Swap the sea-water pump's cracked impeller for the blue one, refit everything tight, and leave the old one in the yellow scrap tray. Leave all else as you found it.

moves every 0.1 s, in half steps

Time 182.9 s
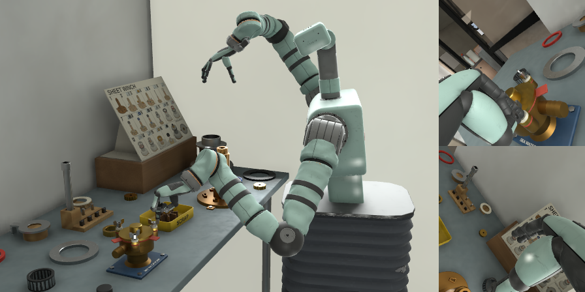C515 R497556675500600500402500520081t513490603i518589604m503590605e552520738 L455636579467594492583533546000t518463567i515461604m505463563e540644558

L502504502
hold
hold
hold
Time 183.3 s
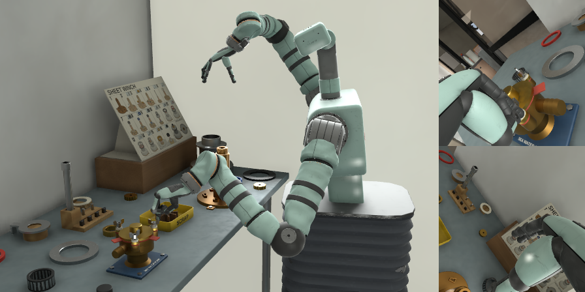C515 R497556675500600500402500520081t513490603i518589604m503590605e552520739 L455638580467594492583533546000t518463567i515461604m505463563e541644558

L507496493
L510496485
L508496485
L507496487
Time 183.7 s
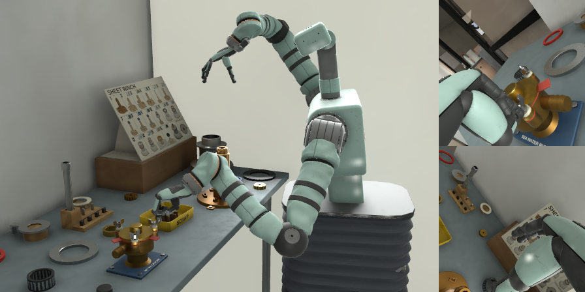C515 R497556675500600500402500520081t513490603i518589604m503590605e552520739 L456637577467594493583533546000t518463567i515462604m505463563e543643556

hold
Li500498501
hold
hold
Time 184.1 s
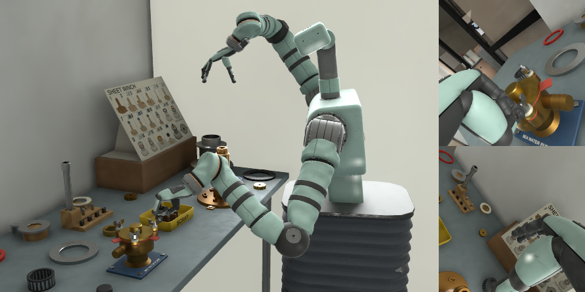C515 R497556675500600500402500520081t513490603i518589604m503590605e552520739 L456637577467594493583533546000t518463568i515463603m505463563e543643556

L501496508i499496501
L500492518
L498480516
L495468510i500498501
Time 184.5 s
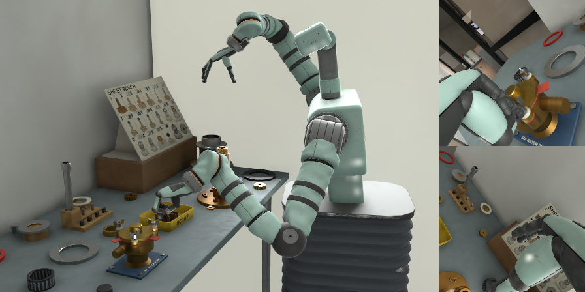C515 R497556675500600500402500520081t513490603i518589604m503590605e552520738 L456636579467594492583533546000t518463568i515462604m505463563e541644558

L485460505i500499501e465486507
L472460501e457478504
L446472499i500499500
L426488497
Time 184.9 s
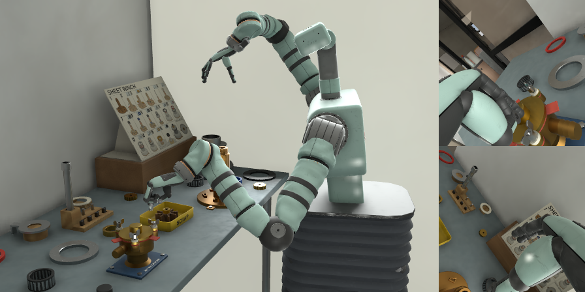C515 R497556675500600500402500520081t513490603i518589604m503590605e552520738 L448629579467594492583532546000t518463567i515461604m505463563e532640560

L418496496
L420498496
L438506498
L460516500
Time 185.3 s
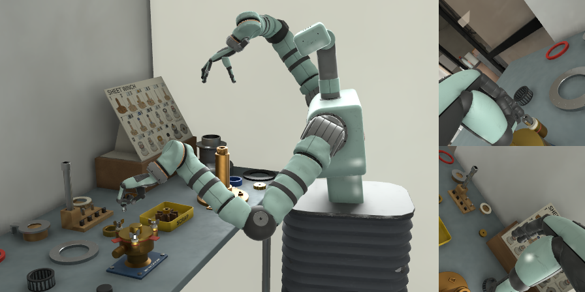C515 R497556675500600500402500520081t513490603i518589604m503590605e552520738 L431630578468594492583532546000t518463567i515460604m505463563e523633562

L480520500
L496522502
L502520502e509502493
L504512502
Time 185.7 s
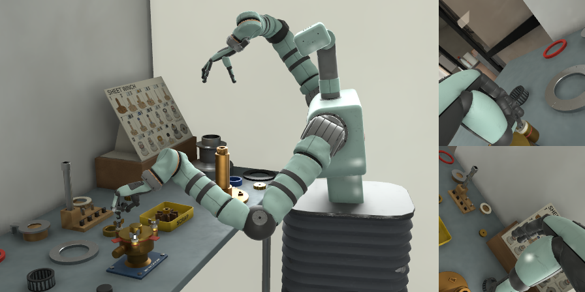C515 R497556675500600500402500520081t513490603i518589604m503590605e552520739 L428635578467594492583533546000t518463567i515460604m505463563e523633562

hold
hold
hold
L512496499
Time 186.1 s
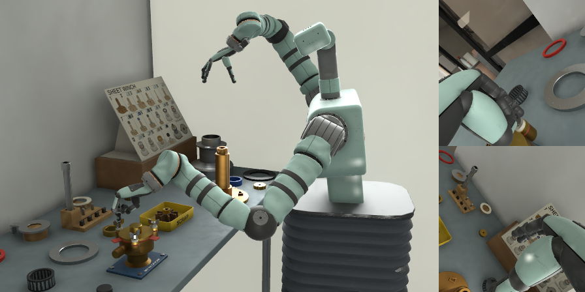C515 R497556675500600500402500520081t513490603i518589604m503590605e552520739 L428636578467594492583533546000t518463567i515460604m505463563e523633561

L522496496
L527496487
L524496476
L507498465i499497501
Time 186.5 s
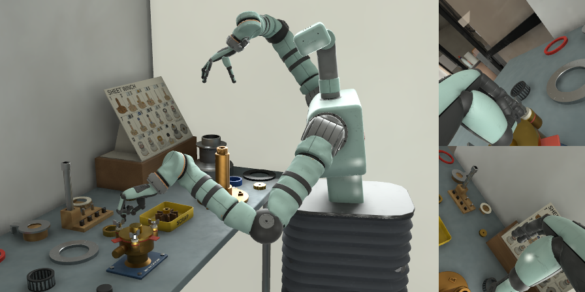C515 R497556675500600500402500520081t513490603i518589604m503590605e552520739 L433636575467594492583533546000t518463567i515460604m505463563e527635559

L488498459i499497501
L466496477i499497501
L453496503i499497501
L469498533
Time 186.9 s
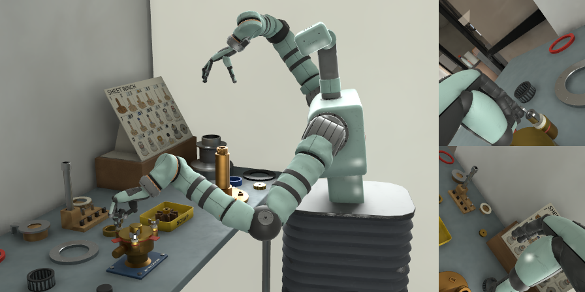C515 R497556675500600500402500520081t513490603i518589604m503590605e552520738 L427636570467594492583533546000t518463567i515461604m505463563e524632558

L495498550i499497501
L526496543i499497501e505514511
L548494521
L548494487i500502499
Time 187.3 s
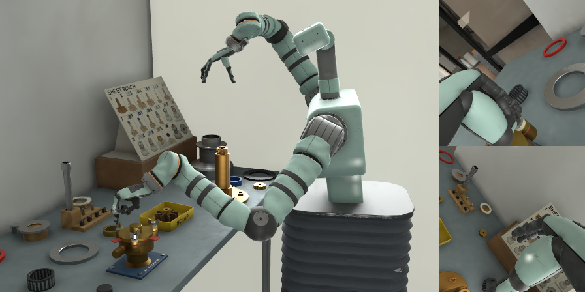C515 R497556675500600500402500520081t513490603i518589604m503590605e552520739 L430637578467594492583533546000t518463567i513453606m505463563e525634561

L532496459i500505499
L499496454
L469496463i500504499
L456498494i501504498
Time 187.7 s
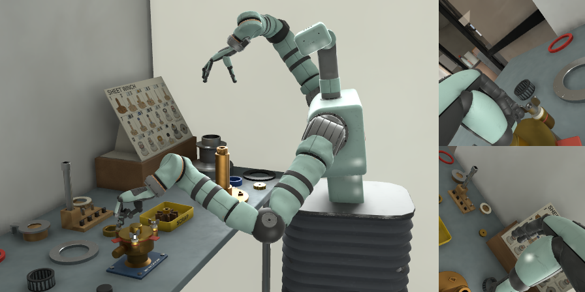C515 R498556675500600500402500520081t513490603i518589604m503590605e552520739 L430636570467594493583533546000t518463567i515463603m505463563e527633557

L459500524i500500499
L486498545i500499500
L517496552
L543494530i500499501e518518500
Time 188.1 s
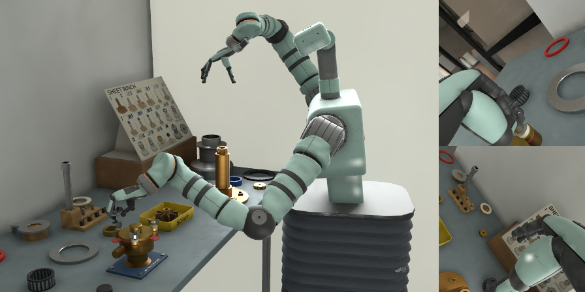C515 R497556675500600500402500520081t513490603i518589604m503590605e552520739 L426637576467594492583533546000t518463567i515460604m505463563e523633562

L552494499i500502499
L537496469i500505498
L511496451i501507497
L478498460i500503499
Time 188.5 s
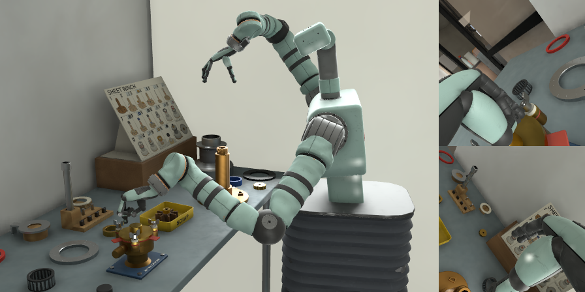C515 R497556675500600500402500520081t513490603i518589604m503590605e552520739 L433636572467594492583533546000t518463567i515465602m505463563e529634557

L455498484i500501500
L458498520
L473498546
L505498551
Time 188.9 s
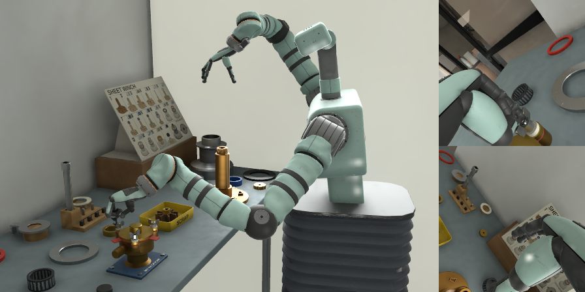C515 R497556675500600500402500520081t513490603i518589604m503590605e552520739 L425637573467594492583532546000t518463567i515464603m505463563e523632561

L536496540i500501499
L549494509i500501499e529516487
L547496476i500503499
L520496456
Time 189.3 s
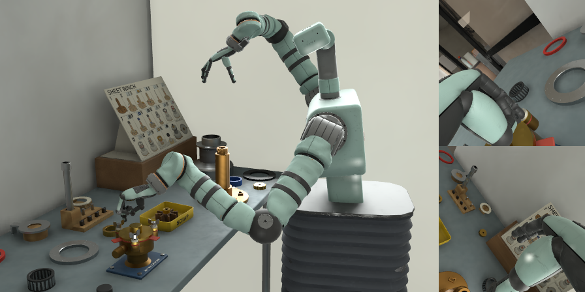C515 R497556676500600500402500520081t513490603i518589604m503590605e552520739 L433637576467594492583533546000t518463567i515463603m505463563e528635559

L487498452
L460498478i500498500
L453498509i500498501
L472498535i499496501
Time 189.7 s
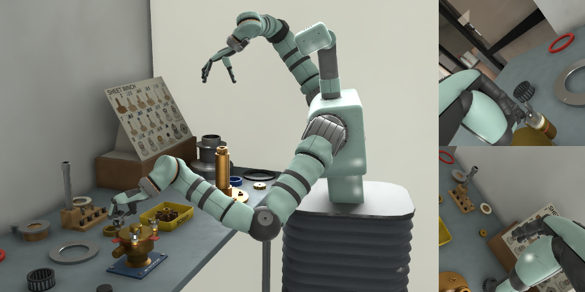C515 R497556675500600500402500520081t513490603i518589604m503590605e552520739 L426637570467594493583532546000t518464568i515463603m505463563e524632559

L499494548
L524496539i500498501
L538496522i500499500
L536496504i500499500e519510488
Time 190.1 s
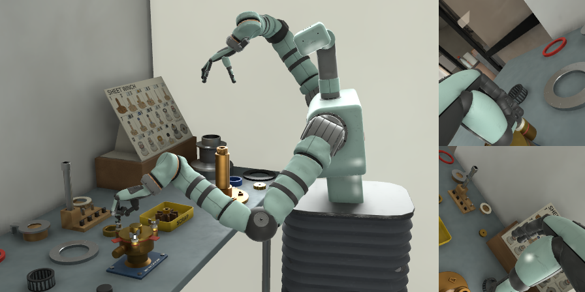C515 R497556675500600500402500520081t513490603i518589604m503590605e552520739 L429637577467594492583533546000t518463567i514458605m505463563e525635562

L527496491
L517498486
L510496485
L505496486
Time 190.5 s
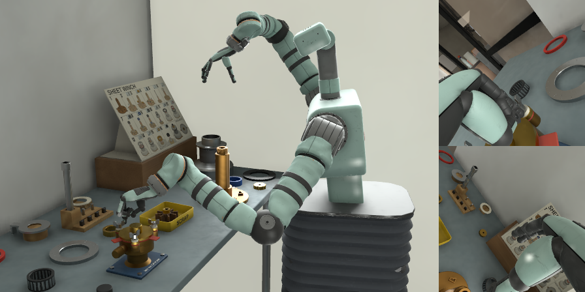C515 R497556675500600500402500520081t513490603i518589604m503590605e552520739 L432638575467594493583533546000t518463567i515461604m505463563e528635559

L503496488i499498501
hold
hold
Li499497501
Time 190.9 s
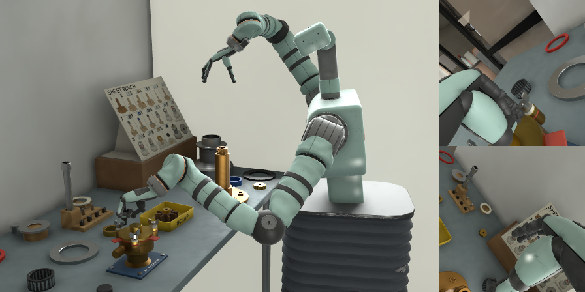C515 R497556675500600500402500520081t513490603i518589604m503590605e552520739 L433637573467594492583533546000t518463567i515462604m505463563e528635558

Li499496501
L502496498
L501496492i499496501
L499496486
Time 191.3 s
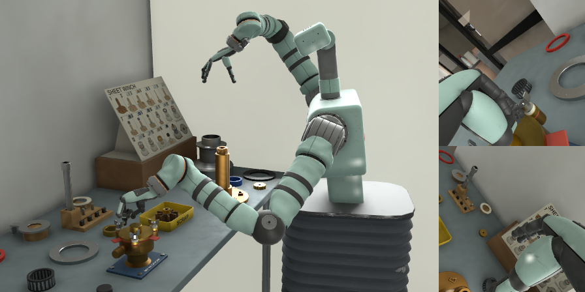C515 R497556675500600500402500520081t513490603i518589604m503590605e552520738 L432638573467594492583533546000t518463568i515462604m505463563e528635558

L495496485
L491496489
hold
hold
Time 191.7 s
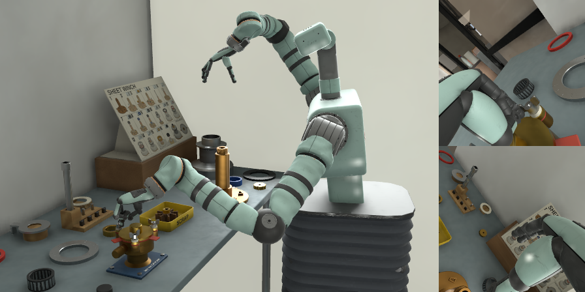C515 R497556675500600500402500520081t513490603i518589604m503590605e552520738 L431637570467594492583533546000t518463568i515463604m505463563e528634557

Li499494502
hold
Li498493502
L500496500i498492502
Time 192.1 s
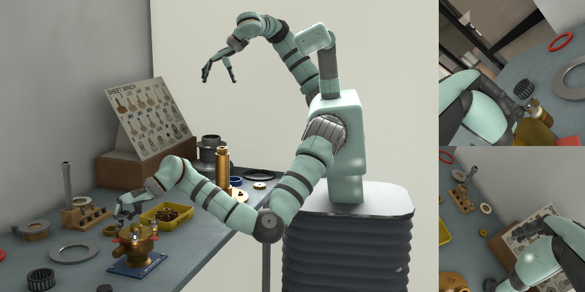C515 R497556675500600500402500520081t513490603i518589604m503590605e552520738 L431637570467594492583533546000t518463568i515461604m505463563e528634557

L494496497
L488496497
L486496501i498493502
L487496507i499495501
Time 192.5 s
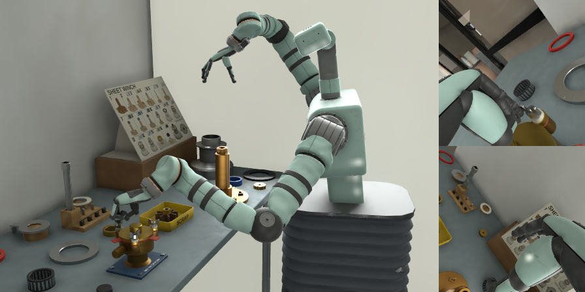C515 R497556675500600500402500520081t513490603i518589604m503590605e552520738 L429637570467594492583533546000t518463567i514459605m505463563e526633558

L491496507
Li499497501
hold
hold
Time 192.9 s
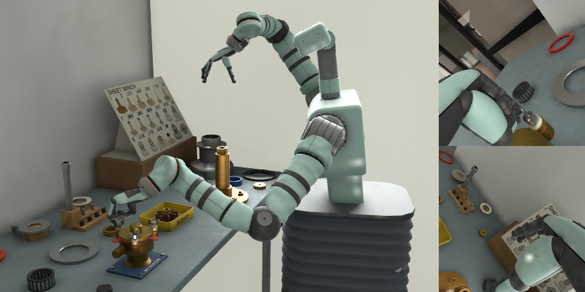C515 R497556675500600500402500520081t513490603i518589604m503590605e552520739 L427637570467594492583533546000t518463567i513454606m505463563e525633558

L499496508
L495496514
L494496518i500502499
L496496518i500504499
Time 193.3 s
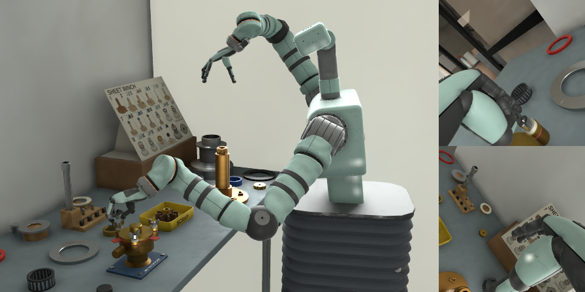C515 R497556675500600500402500520081t513490603i518589604m503590605e552520739 L426637572467594492583533546000t518463567i513453606m505463563e524633560

Li500504499
Li501504499
Li501504499
hold
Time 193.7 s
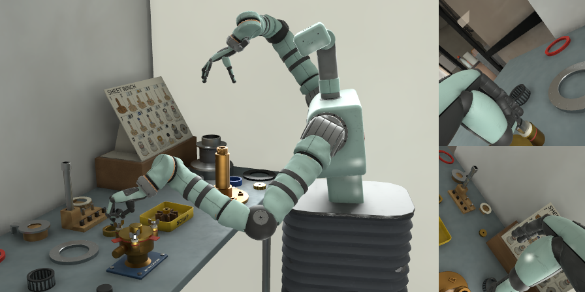C515 R497556675500600500402500520081t513490603i518589604m503590605e552520739 L425637574467594492583533546000t518463567i514458605m505463563e523633561

L502496504
L503496510
L506496517
L510496517
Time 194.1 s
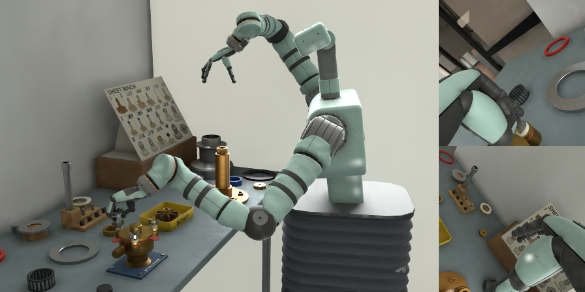C515 R497556675500600500402500520081t513490603i518589604m503590605e552520739 L426638575467594492583533546000t518463567i515460605m505463563e523633562

L513496511
L510496505
hold
L502496502
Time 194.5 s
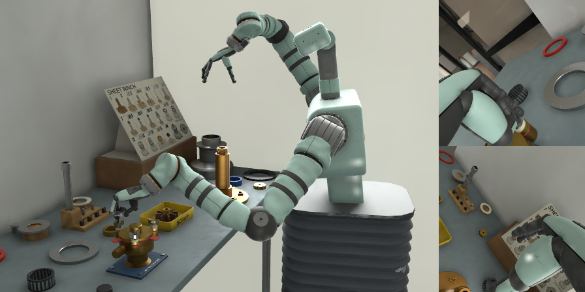C515 R497556675500600500402500520081t513490603i518589604m503590605e552520739 L427638577467594492583533546000t518463567i515460605m505463563e524634562

hold
hold
hold
L510496505
L517496508
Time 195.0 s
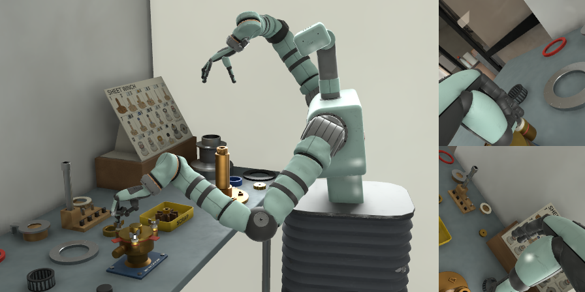C515 R497556675500600500402500520081t513490603i518589604m503590605e552520739 L428637577467594492583533546000t518463567i515460605m505463563e524635562

L520496504
L518496498e509500491
hold
hold
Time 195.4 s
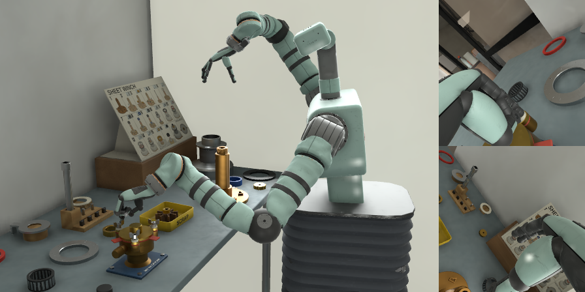C515 R497556675500600500402500520081t513490603i518589604m503590605e552520739 L431638577467594492583533546000t518463567i515459605m505463563e526635561

hold
L510496497
L517496492
L513496487
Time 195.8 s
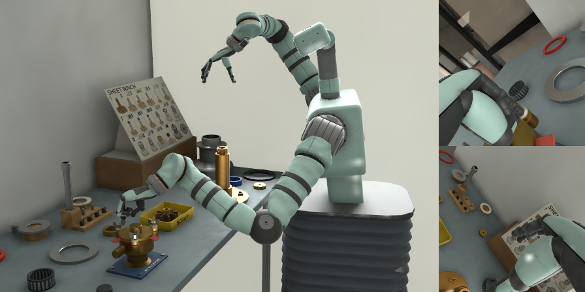C515 R497556675500600500402500520081t513490603i518589604m503590605e552520739 L432638576467594493583533546000t518463567i515458605m505463563e527636560

L510496485
L507494487i499502499
hold
hold
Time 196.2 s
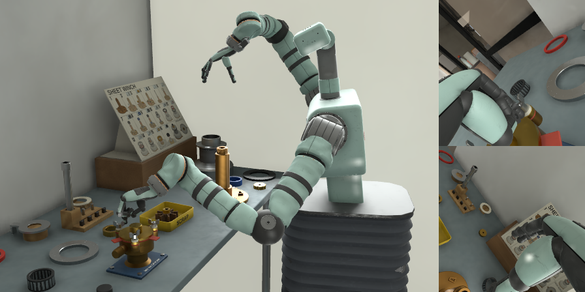C515 R497556675500600500402500520081t513490603i518589604m503590605e552520739 L433637575467594493583533546000t518463567i515463603m505463563e528636559

hold
Li499497501
hold
L502496502
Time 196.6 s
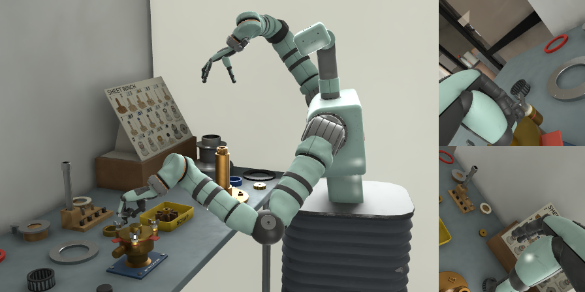C515 R497556675500600500402500520081t513490603i518589604m503590605e552520739 L433637575467594492583533546000t518463567i515463603m505463563e528636559

L499494512i499496502
L496486518
L497476514i500499500
L502466500
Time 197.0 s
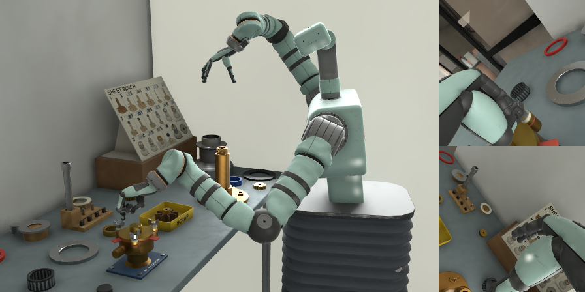C515 R497556675500600500402500520081t513490603i518589604m503590605e552520738 L432634577467594492583533546000t518463567i514460604m505463563e526635561

L512458481
L526462458i500502500
L539478433e537490451
L543496430
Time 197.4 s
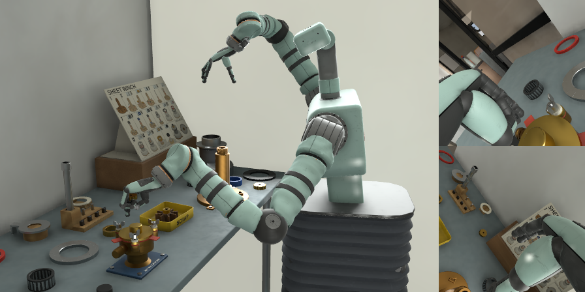C515 R497556675500600500402500520081t513490603i518589604m503590605e552520739 L438629566467594492583533546000t518463567i515461604m505463563e529633555

L536510443i500499500
L524520462
L510524485
L502520498i500501500
